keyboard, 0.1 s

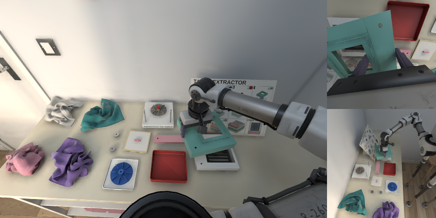R 120 507 356, 0 100 0, -97 0 -25, 72. Base. Head 2 46. Camera 678, 0 72 70, 100 0 0

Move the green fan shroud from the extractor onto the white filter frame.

> d18 f14 s1 e5 x11
